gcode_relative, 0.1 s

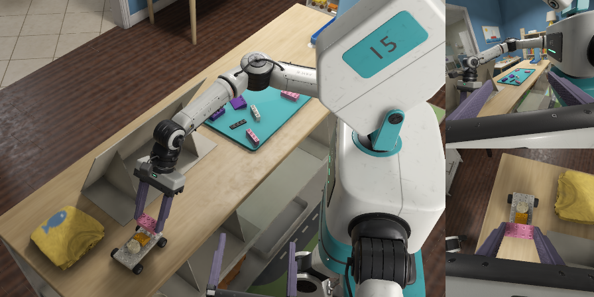R 581 75 84, 18 40 -90, 92 -40 0, 62. L 281 225 303, 5 -100 -7, -100 -5 0, 128. Base. Camera 257 709 1099, 13 -67 -73, -98 -20 0

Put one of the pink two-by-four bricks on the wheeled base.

T1 G91 G1 X0.4 Y-0.2 Z-3.6 A0.0 B0.0 C0.0 S52.4
